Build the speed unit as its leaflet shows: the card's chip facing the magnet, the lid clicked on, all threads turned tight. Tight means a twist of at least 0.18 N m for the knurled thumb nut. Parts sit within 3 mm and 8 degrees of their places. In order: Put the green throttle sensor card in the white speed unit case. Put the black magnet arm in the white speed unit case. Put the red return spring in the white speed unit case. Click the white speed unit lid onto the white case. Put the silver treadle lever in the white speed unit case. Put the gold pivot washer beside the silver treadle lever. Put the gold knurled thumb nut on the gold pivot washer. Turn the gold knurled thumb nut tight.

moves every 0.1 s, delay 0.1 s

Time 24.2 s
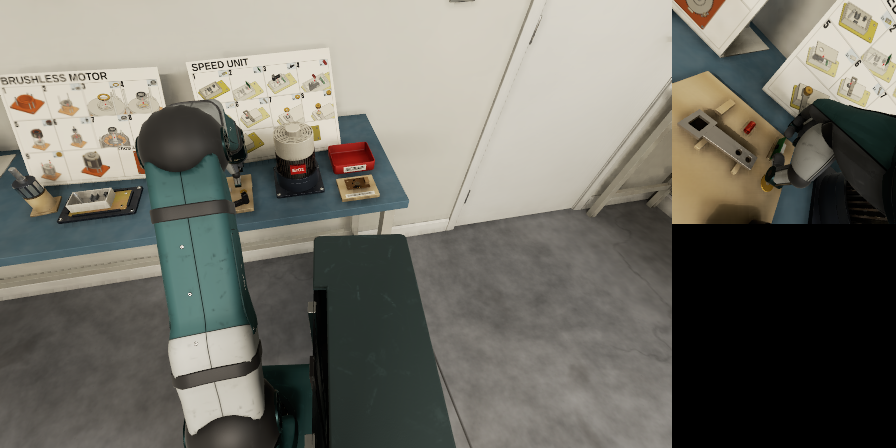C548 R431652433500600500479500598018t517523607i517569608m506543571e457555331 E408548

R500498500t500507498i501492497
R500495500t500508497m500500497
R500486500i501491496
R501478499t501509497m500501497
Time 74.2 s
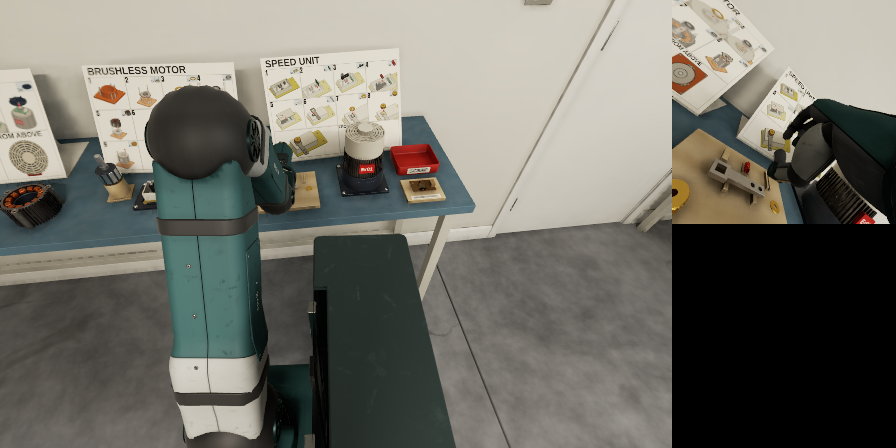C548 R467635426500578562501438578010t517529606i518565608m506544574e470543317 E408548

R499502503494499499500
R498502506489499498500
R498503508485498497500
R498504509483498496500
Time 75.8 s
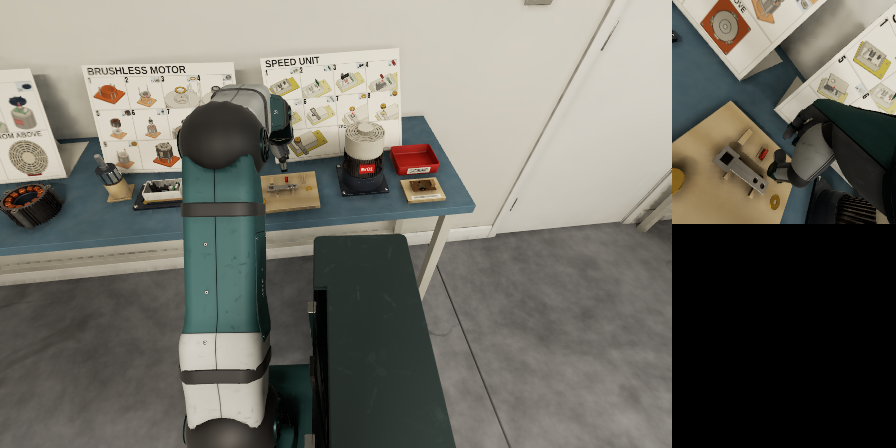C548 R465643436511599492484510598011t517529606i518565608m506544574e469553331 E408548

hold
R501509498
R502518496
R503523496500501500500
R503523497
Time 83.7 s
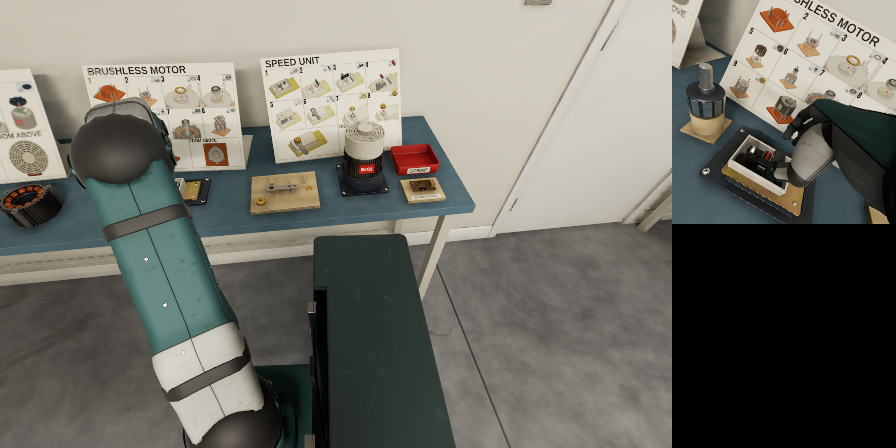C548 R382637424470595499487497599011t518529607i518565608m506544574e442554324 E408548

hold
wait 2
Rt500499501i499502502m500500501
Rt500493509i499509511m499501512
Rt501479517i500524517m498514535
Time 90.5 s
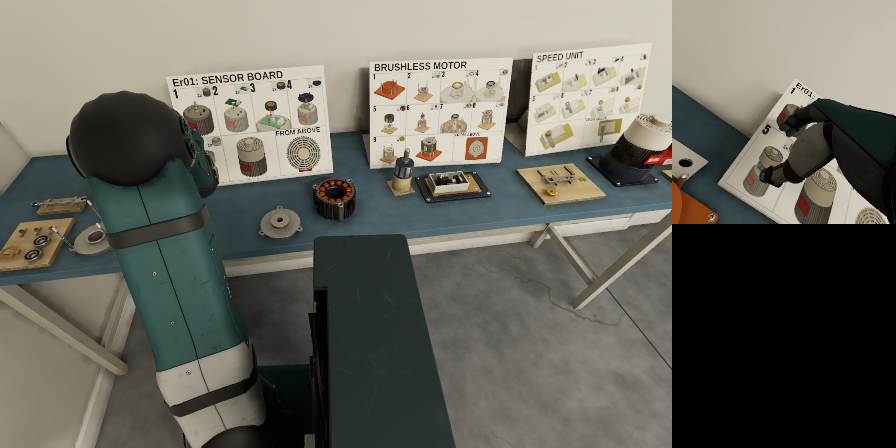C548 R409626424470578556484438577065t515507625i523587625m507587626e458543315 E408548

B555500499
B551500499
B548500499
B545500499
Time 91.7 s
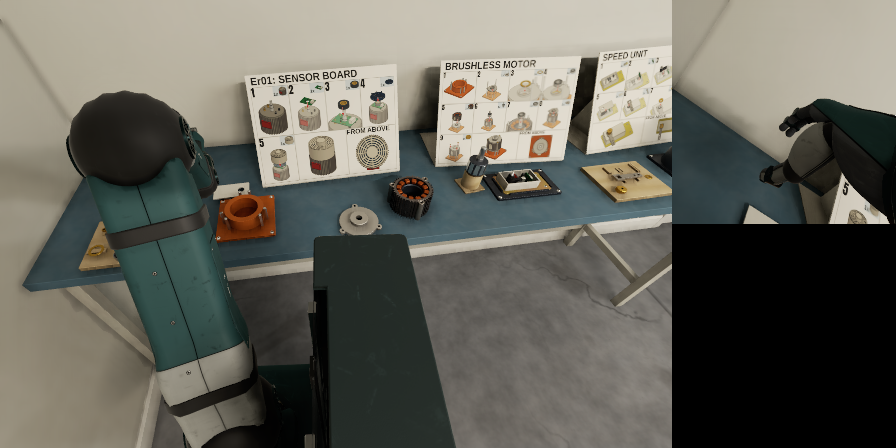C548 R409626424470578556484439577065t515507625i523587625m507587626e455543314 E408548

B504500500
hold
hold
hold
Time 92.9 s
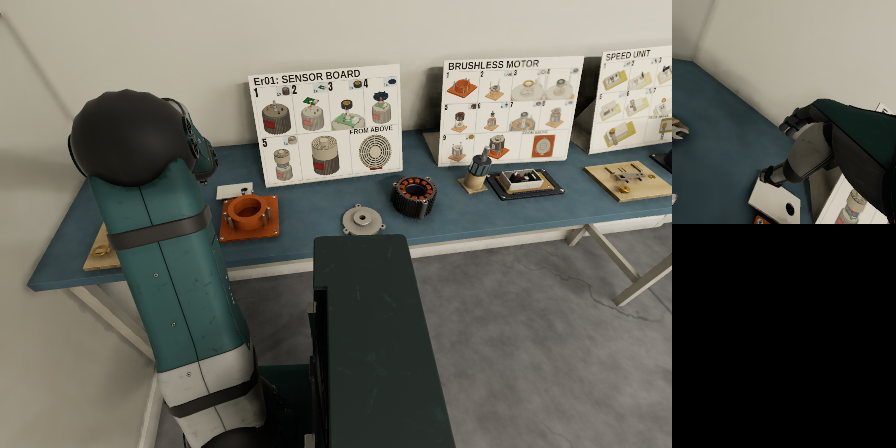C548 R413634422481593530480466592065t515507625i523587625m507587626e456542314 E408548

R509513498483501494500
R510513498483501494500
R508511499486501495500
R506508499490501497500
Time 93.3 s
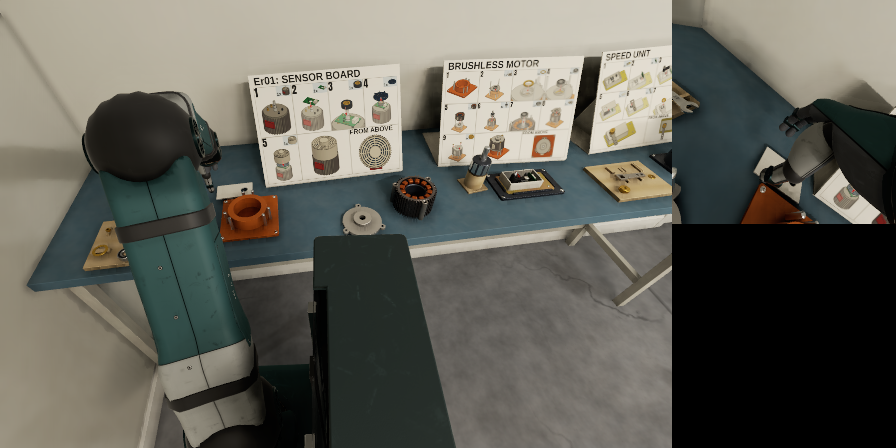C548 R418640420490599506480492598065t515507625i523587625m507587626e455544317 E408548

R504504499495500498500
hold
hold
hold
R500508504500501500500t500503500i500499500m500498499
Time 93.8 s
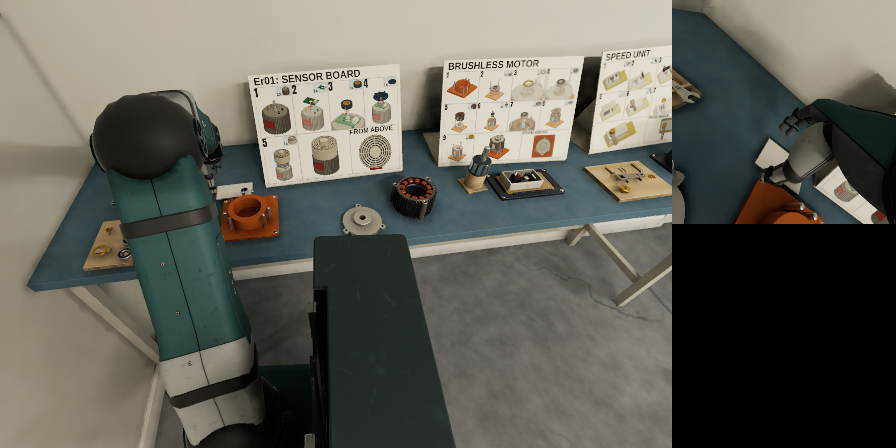C548 R419642420492600499480499598065t515507625i523587625m507587626e455546319 E408548

R500517507500501501500t500507500i500497500m499496499
R499522508500501501500t500503500i500499500m500499500
R500522506500501501500t500498500m500501500
R500518503
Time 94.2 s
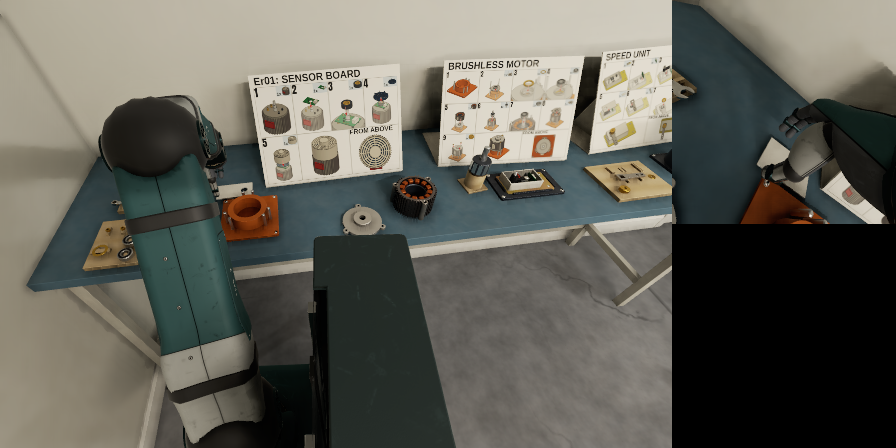C548 R419648422491600499481499598059t515511625i523585625m506585625e454549323 E408548

R500514501
R499510499500500500500
R500507499
R500503500
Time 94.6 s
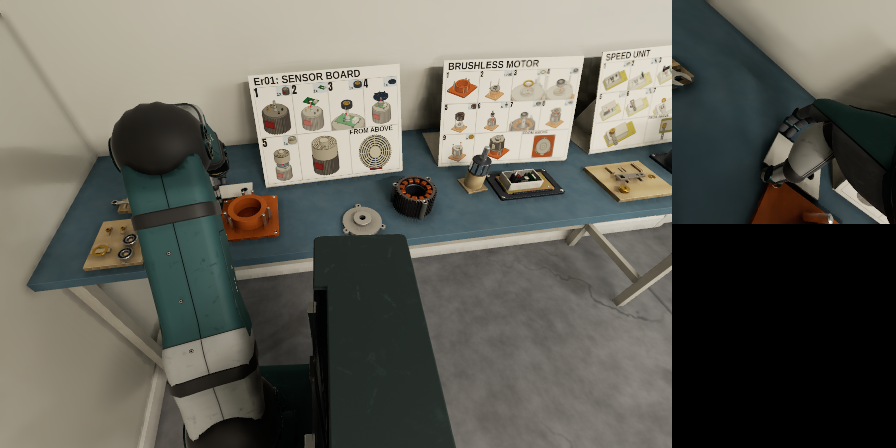C548 R419654423491600499482499598063t515508625i523586625m507586625e453552326 E408548

R501502500
hold
Rm499501501
hold
R500501500
Rt499504500i500495500m499495501
R501501500m500495500
Rt500504500m500495500
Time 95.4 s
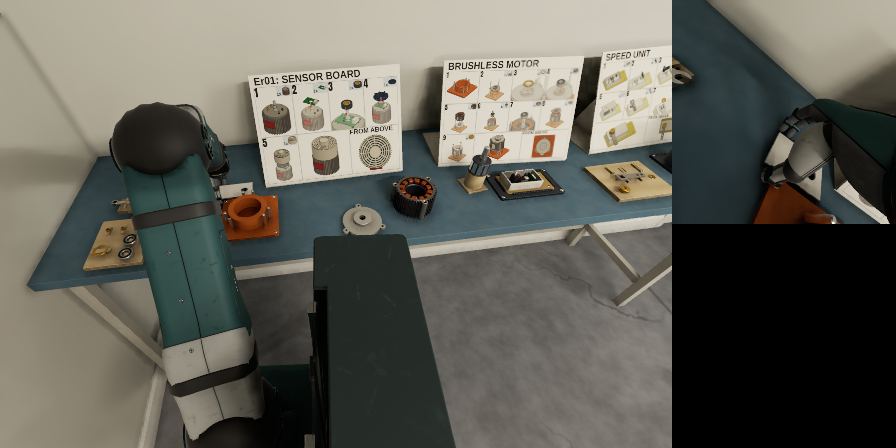C548 R418654423491600500482499598062t515508625i523585625m506585625e453552327 E408548

Rt500504500i500497500m500495500
R500501499
Rt500505500i500497500m500497500
R499501499t501520497i500490499m499490498
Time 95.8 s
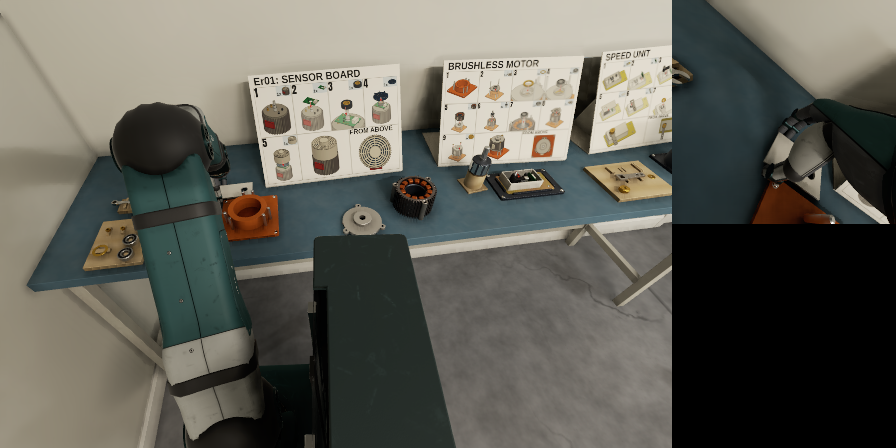C548 R419654423491600500482499598054t515512625i523581626m507582625e453552327 E408548

Rt503533492i499483497m499484496
hold
R500501499t502526495
Rt501519497i499487499m500489498
Rt501513498i499490499m500491499
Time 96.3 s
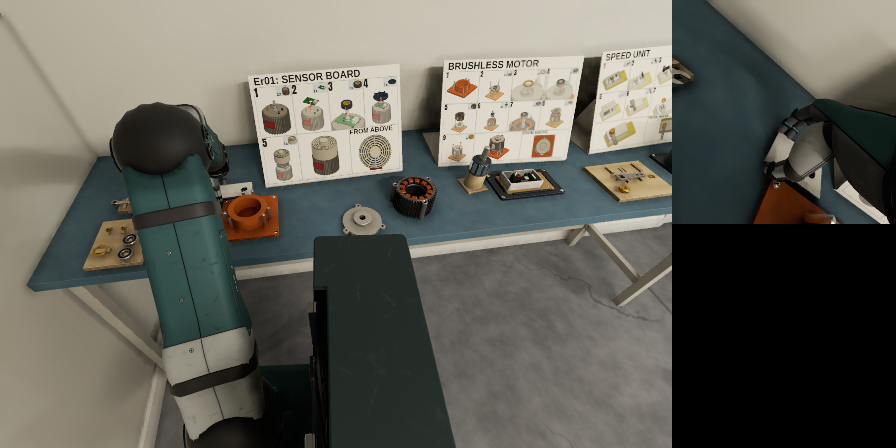C548 R419654423491600499482499598050t515515624i524580625m506580625e453552327 E408548

Rt501510498i499493499m500494499
R499501500t501506500i500495500m500496500
R497501502t501505500
R495501506i500496500m500497500
R492500509t500509499i499496499
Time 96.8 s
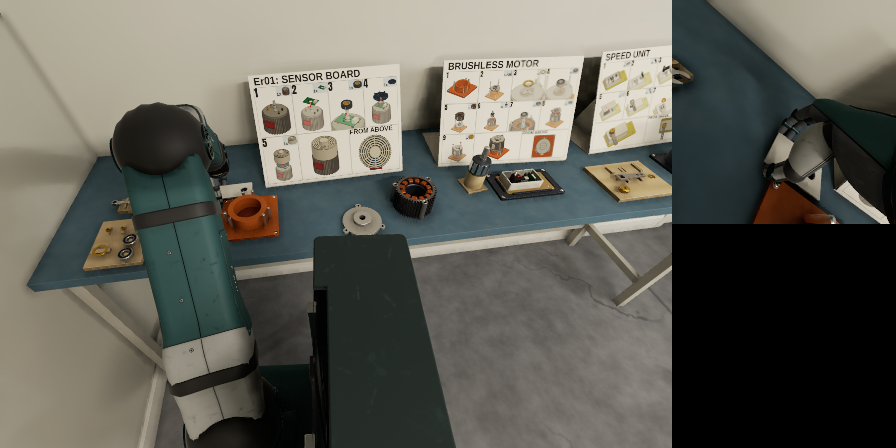C548 R418654423491600499482499598052t515512625i524579626m506579625e453552327 E408548

R491500510500500501500t500511499i499496499m500498500
R492500508t500512499
R495500506t500509500
R497501504t500503500i500498500m500499500
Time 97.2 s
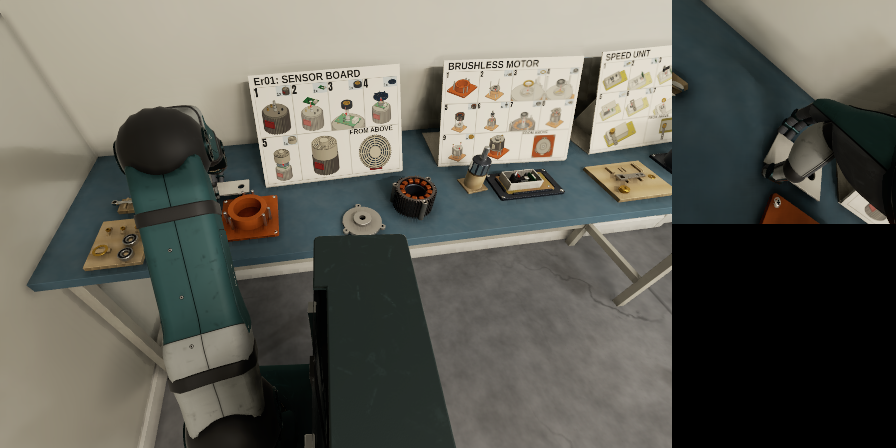C548 R415654427490600499482499598052t515512624i523579625m506579625e452554329 E408548

R500501502t500498500i500501500m500501500
R505500501500500499500t500496500i500503500m500503500
R511500502500500498500t500495500i500505500m500506500
R515500503500500498500t500494500i500507500m500509500
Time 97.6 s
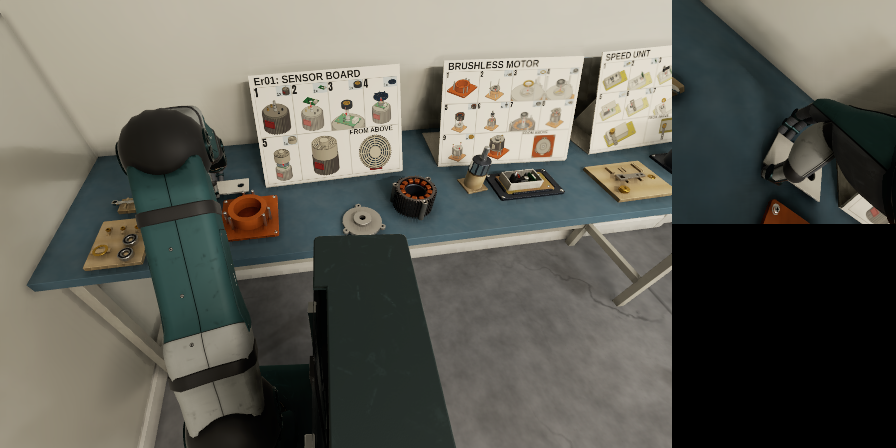C548 R416654428491600499482499598055t515510625i523580625m506580625e452555330 E408548

R515500503500500498500t500497500m500508500
R514500503500500498500t500499500m500506500
R514500502t500501500
R510500502500500499500m500499500
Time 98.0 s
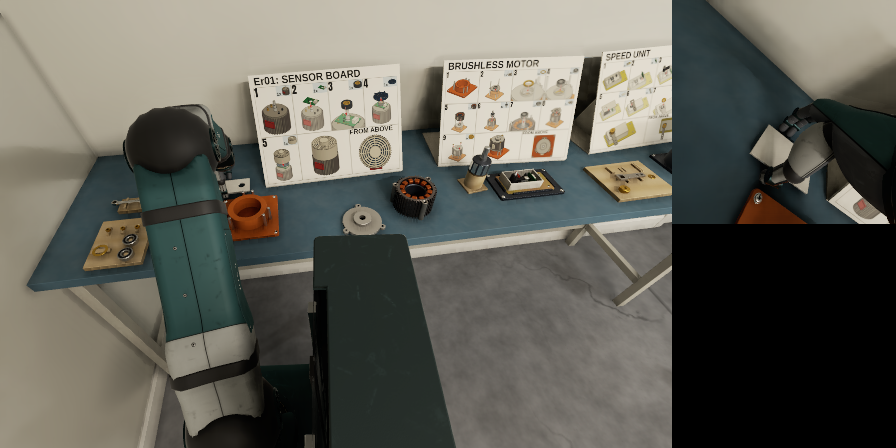C548 R422654429494600499482500598067t515505625i523587625m507589625e454555330 E408548

hold
R500500500
Rm500499500
hold
R502500499
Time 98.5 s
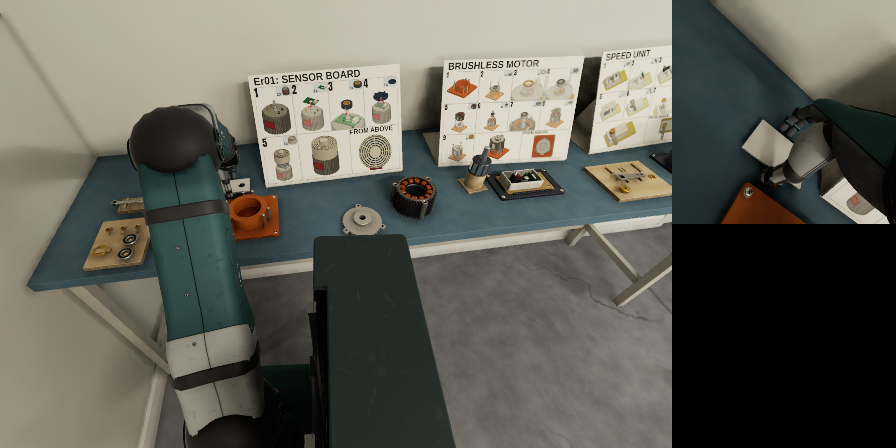C548 R424654430495600499482500598066t515506625i523587625m506588625e455555330 E408548

R503500498t500504499i500495500m500494500
Rt500510499m500490500
Rt500504500i500495500m500495500
Rt500505500i500495500m500495500
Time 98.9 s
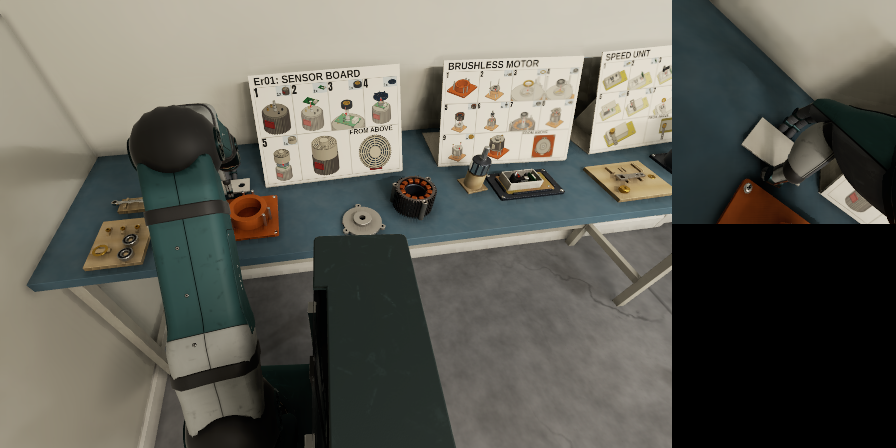C548 R425654429495600499482500598058t515510624i523583625m506583625e455554330 E408548

Rt500505500i500497500
Rt501521497i500491499m500490498
Rt503535492i499484498m499484496
R501500500500500500500t503538490i499482497m499482495
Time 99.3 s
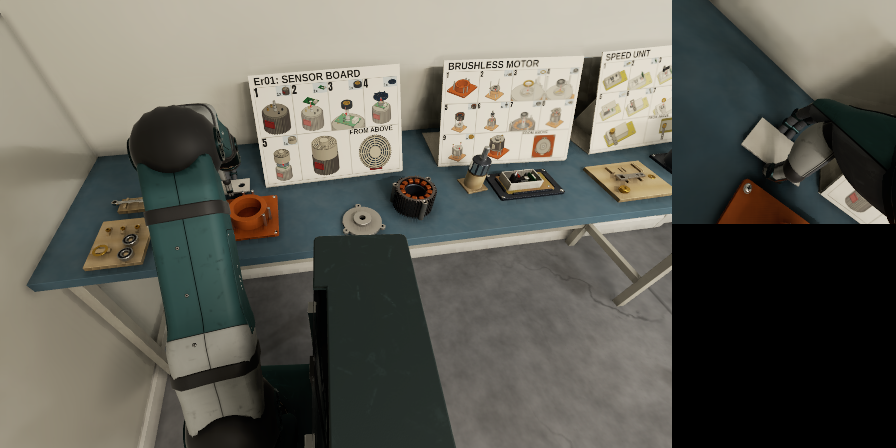C548 R425654429495600499482500598051t515514624i524580625m507580625e455554330 E408548

Rt503535491i498481497m499481495
Rt502531493i498483498m500483496
Rt502526494i499486498m500486497
Rt502521496i499490499m500489498
Rt501516497i500492499m500492498
Rt501510499i500495500m500494499
R500498500t500509499i500496499m500495499
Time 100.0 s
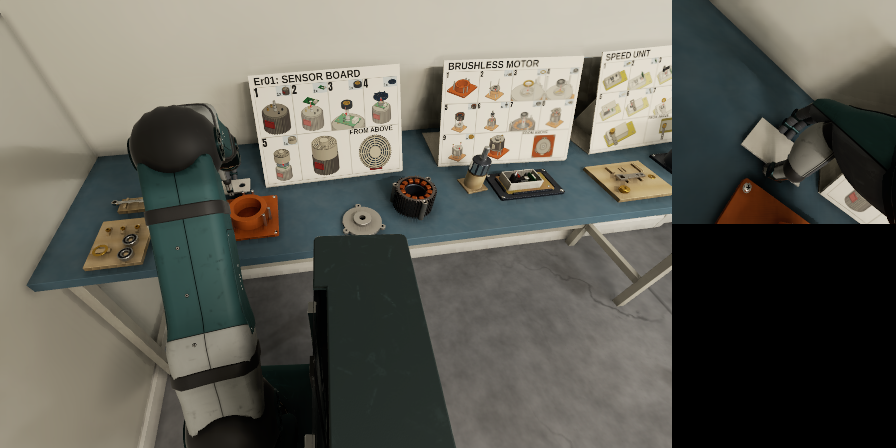C548 R425654429495600499482500598051t515514624i524580625m507580625e455554330 E408548

R500494500t501511499i499495499m500494499
R500485500t501516498i499493499m500492499
R500477500t501521497i499491499m499490498
R501471499500498498500t501523496i499490499m499489498
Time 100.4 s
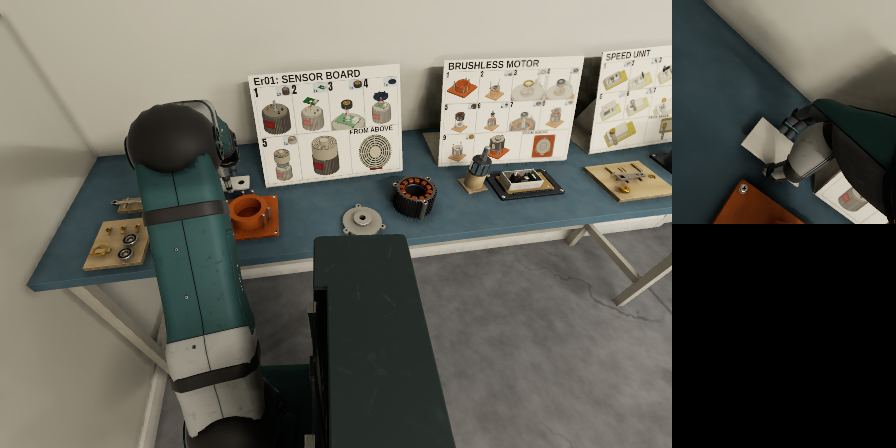C548 R425650429495600499482500598051t515513624i523580625m507580625e456553329 E408548

R502468496499495496500
R505469490496489491500t501521496
R508473484494483487500t501520497m500490498
R511477480492479484500
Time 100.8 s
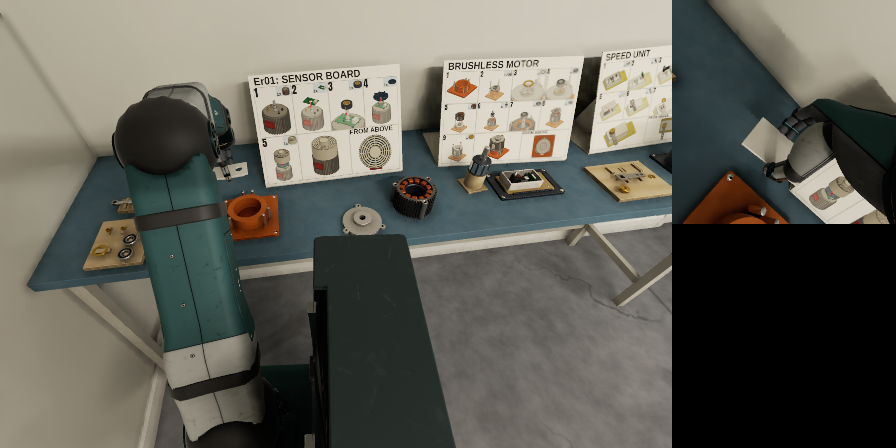C548 R427637426505600496471505596050t515514624i523580625m506580625e457549324 E408548

R512479478492476483500t501519497i500491499
R513480477491474484500t501518497m500491498
R513481477490473485500
R514485477490472486500
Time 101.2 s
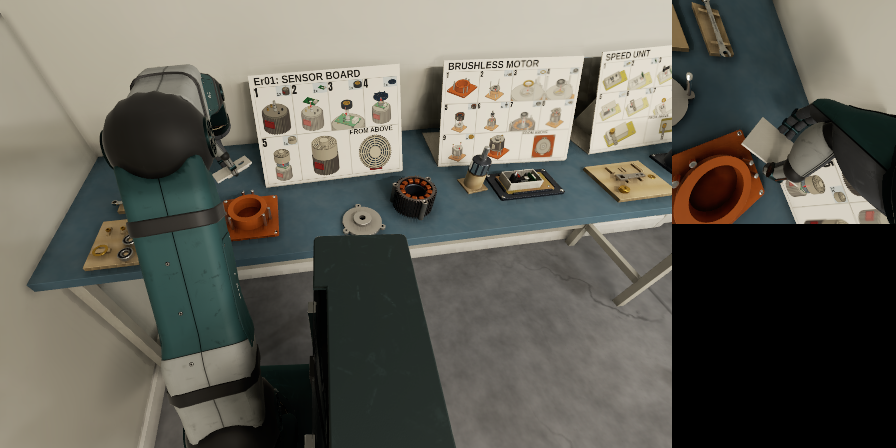C548 R434628417530595491443526578050t515514624i524580625m506580625e458545319 E408548

R514491476489472487500
R514497476489472488500t501517498
R514501476489472490500
R515504475489472491500i499492500
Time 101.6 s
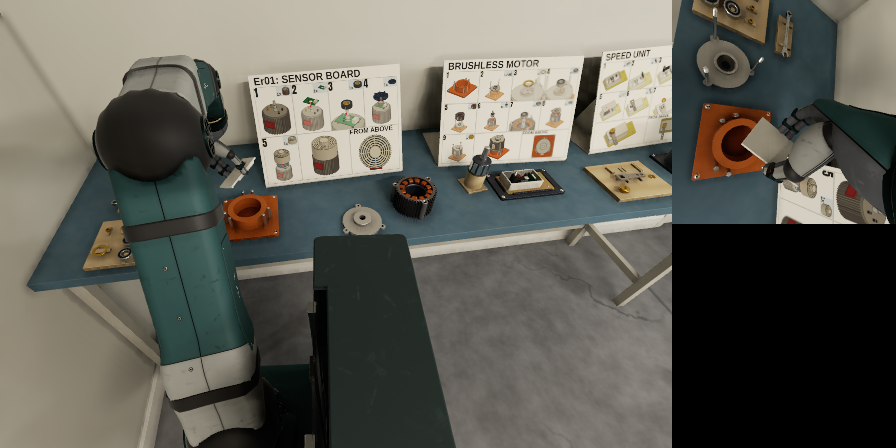C548 R440624406550586495424547544051t515514624i524580625m507580625e459543317 E408548

R515505475488472492500
R514504477488473494500t501519497
R513503480490477496500
R509502486493484498500
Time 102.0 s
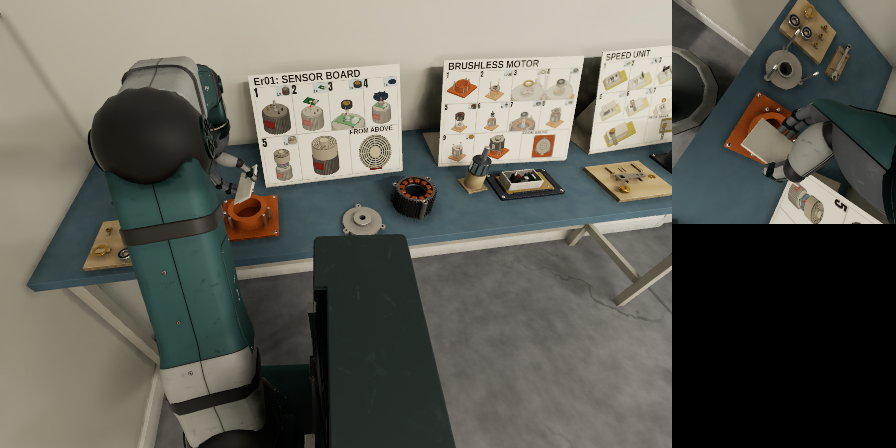C548 R447626397559581504419559503051t515514624i524580626m507580625e459542315 E408548

R505502492495491499500
R502501497t501517498
hold
hold
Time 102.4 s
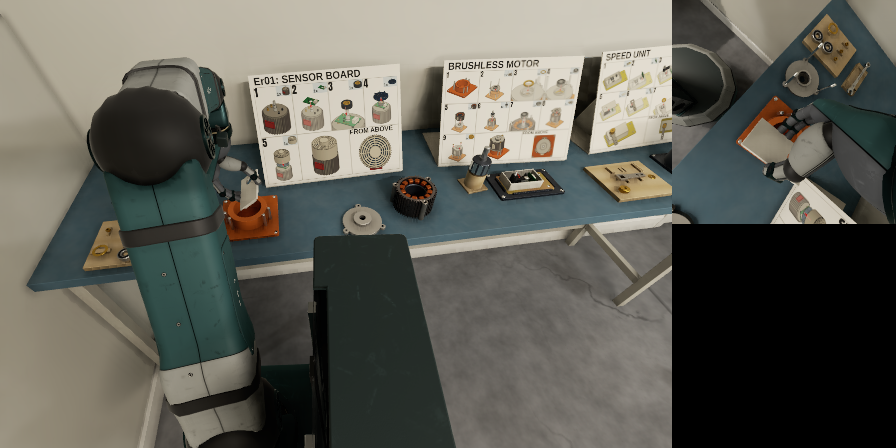C548 R449626394560580507421560490051t515514624i524580626m507580625e460541314 E408548

hold
R500500500500500500500
B497500500
B492500501
B486500503
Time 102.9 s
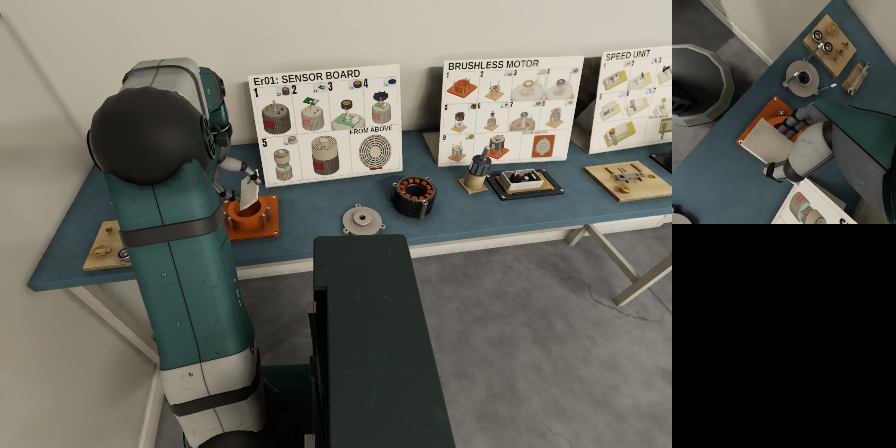C548 R449626394560580507421560491051t515514624i524580626m507580625e460541314 E408548

B480500506
R500500500 B474500507
B468500509
B462500510
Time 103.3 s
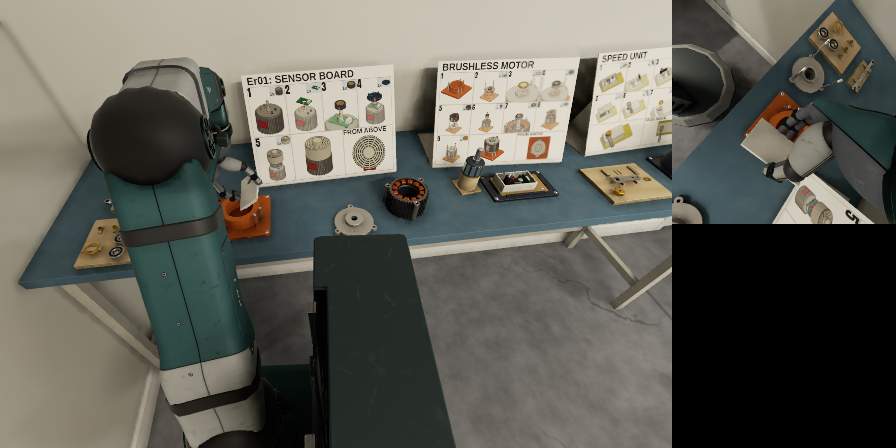C548 R449626394560580507421560491051t515514624i524580626m507580625e460541314 E408548

B457499511
B452499512
B448499512
B444499513
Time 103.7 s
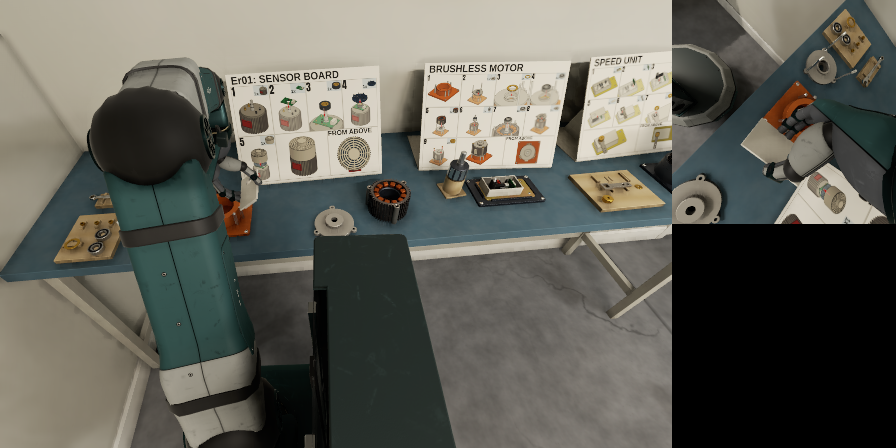C548 R449626394560580507421560491051t515514624i524580626m507580625e460541314 E408548

B440499515
B437499515
B434499516
B431499517
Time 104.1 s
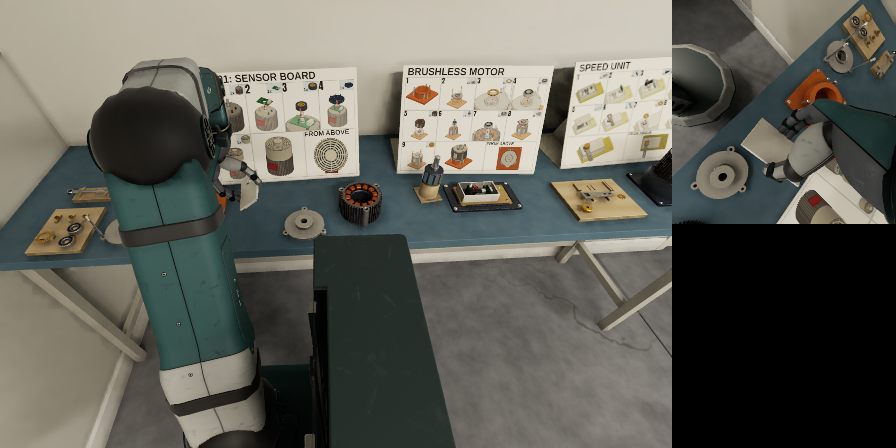C548 R449626394560580507421560491051t515514624i524580626m507580625e460541314 E408548

B429499517
B427499518
B426499519
B425499519
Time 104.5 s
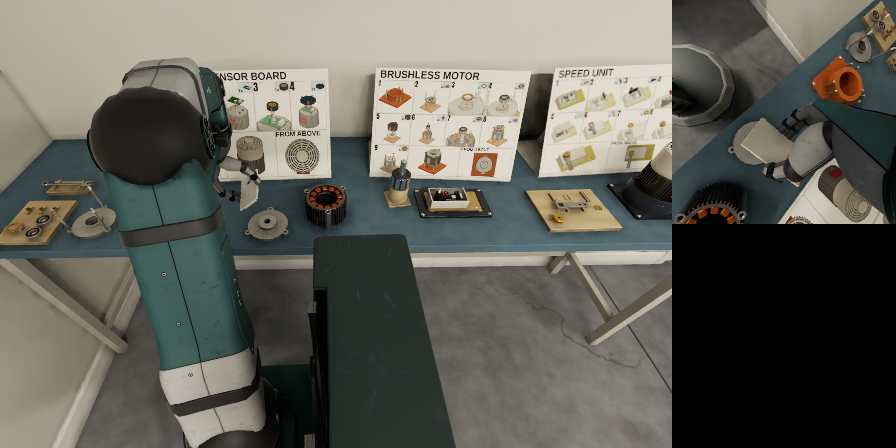C548 R449626394560580507421560491051t515514624i524580626m507580625e460541314 E408548

B425499519
B426499519
B427499518
B428499518
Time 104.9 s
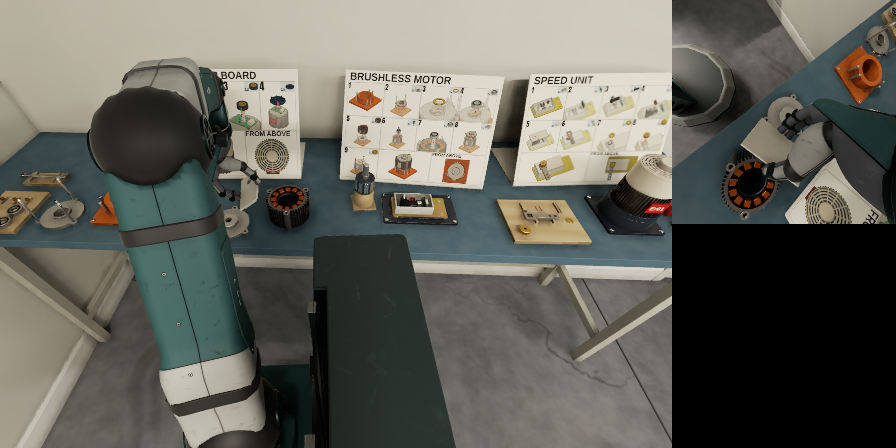C548 R448626394560580507421560491051t515514624i524580626m507580625e460541314 E408548

B430499518
B432499517
B434499516
B438499516
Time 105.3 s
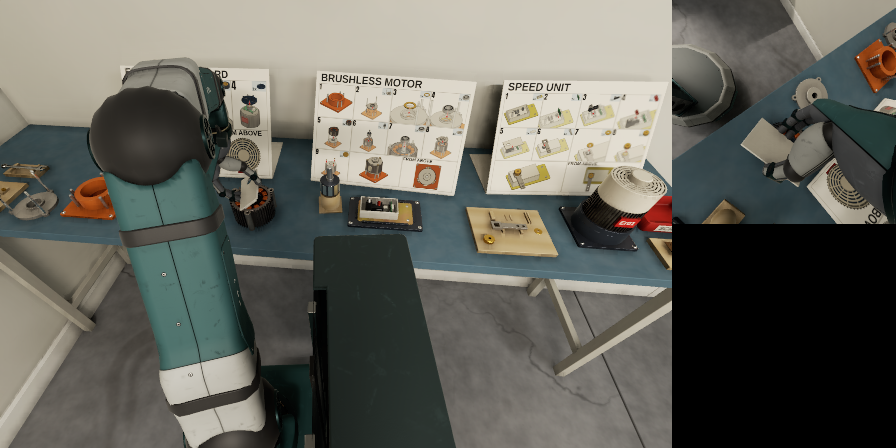C548 R449626394560580507421560491051t515514624i524580626m507580625e460541314 E408548

B442499515
B446499513
B450499512
B455499511
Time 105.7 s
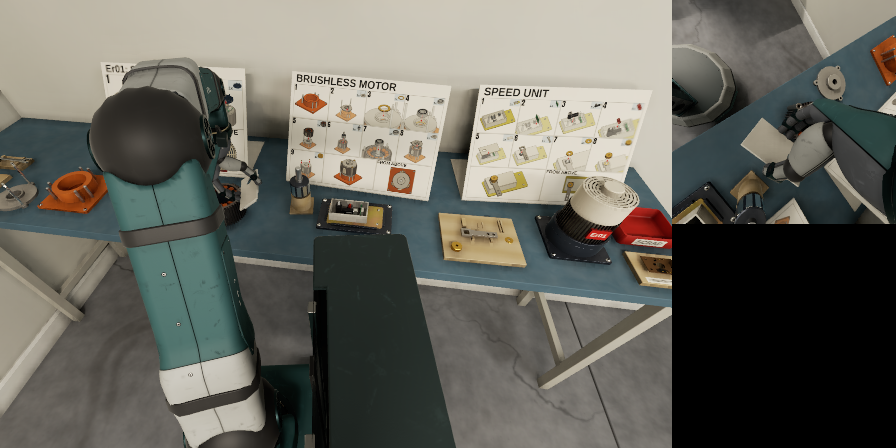C548 R449626394560580507421560491051t515514624i524580626m507580625e460541314 E408548

B460499509
B465499507
B471499506
B476500505
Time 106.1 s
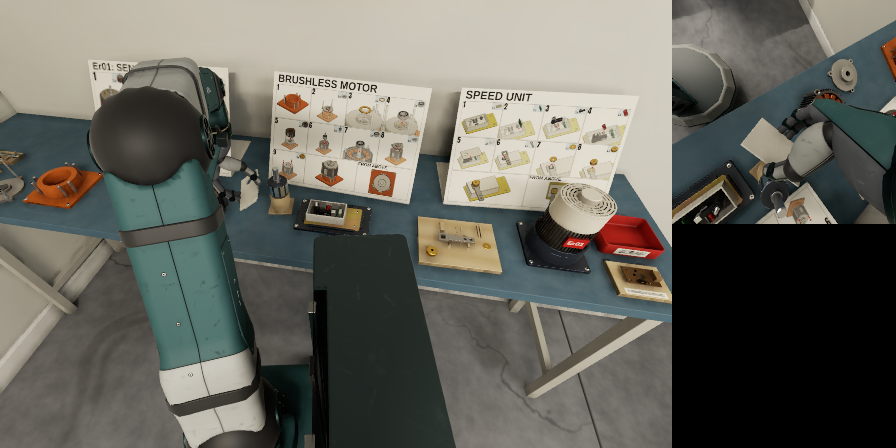C548 R448626394560580507421560491051t515514624i524580626m507580625e460541314 E408548

B482500503
B488500503
hold
hold
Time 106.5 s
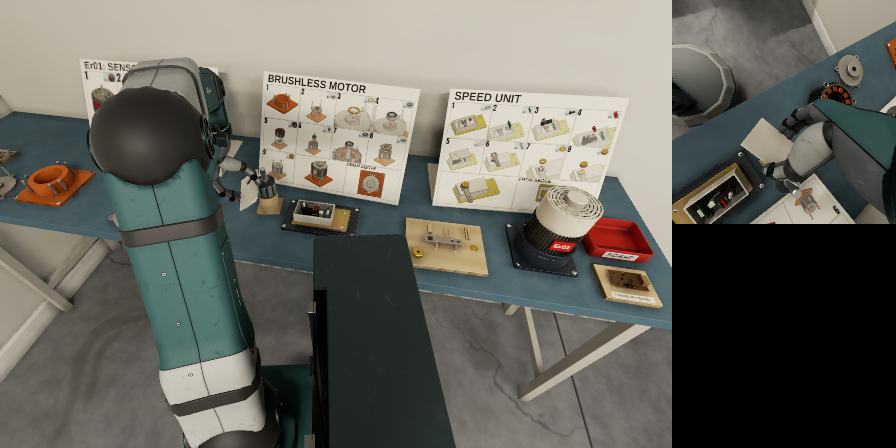C548 R448626394560580507421560491051t515514624i524580626m507580625e460541314 E408548

hold
hold
hold
R503501498498496500500
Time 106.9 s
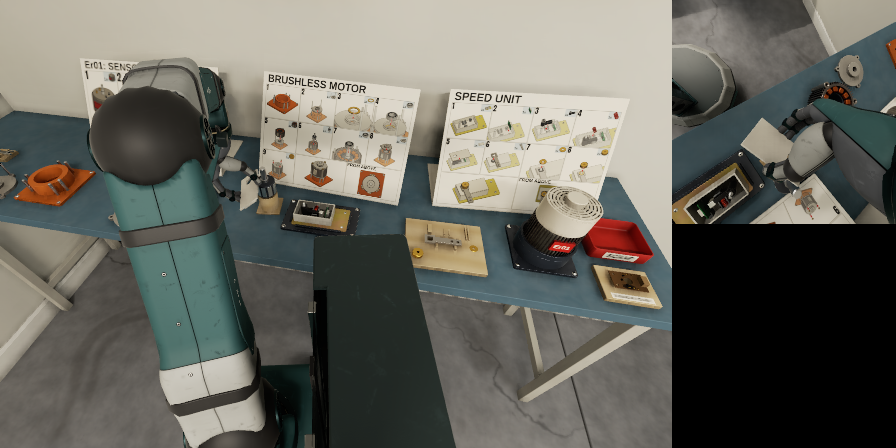C548 R449626394560580507421560491051t515514624i524580626m507580625e460541314 E408548

R507503495496491499500
R513505492492484499500
R518507489489479499500
R520508488488476501500t502517498i499492499
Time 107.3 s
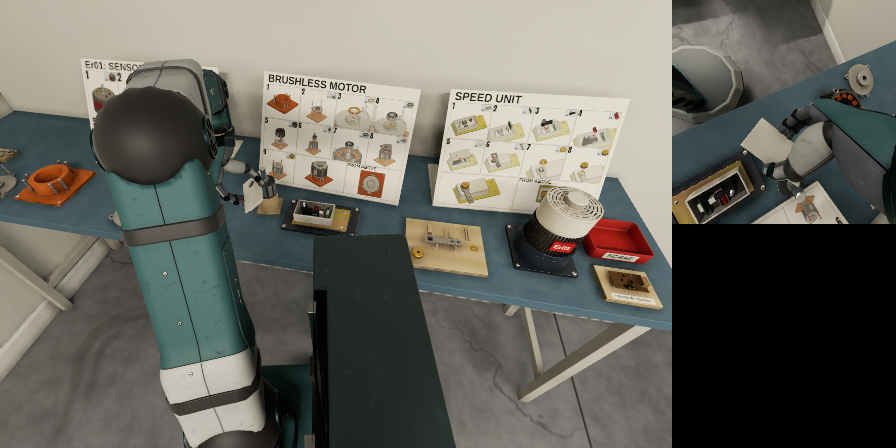C548 R452627392559580510423560476051t515514624i524580626m507580625e460542315 E408548

R521508487487475502500
R521508486486476504500
R522508487486477505500
R522508488486477507500
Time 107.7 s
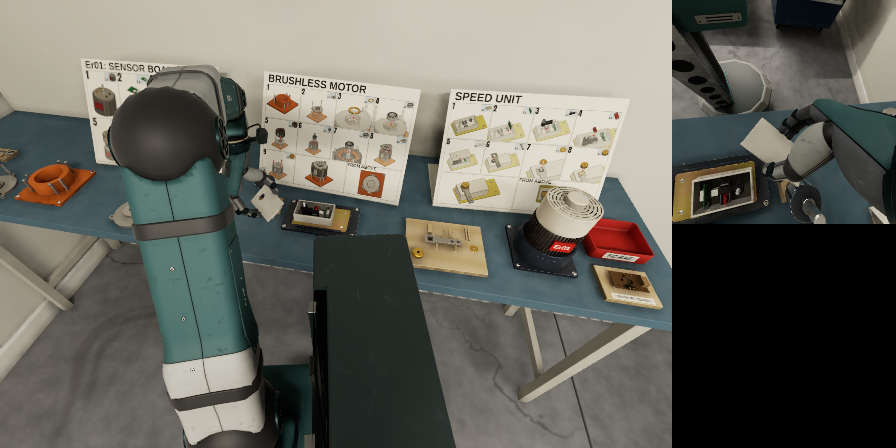C548 R461631387552584515437550440051t516514624i523580626m507579625e463543317 E408548

R522508488486478508500t501518497
R521508488486479510500
R521508488487480511500
R521508489487481513500
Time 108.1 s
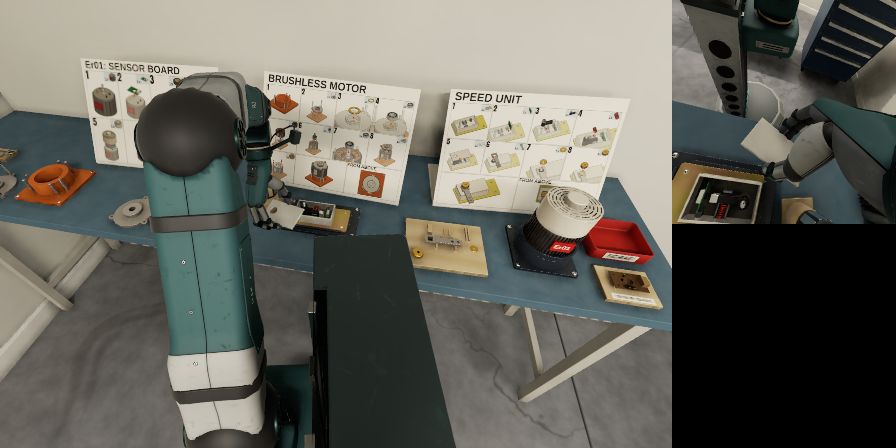C548 R470635381536592512457528414051t516514624i523580626m507580625e467545320 E408548

R520508489487483514500
R517507491489486513500
R512505493493490510500
R506503496496494506500
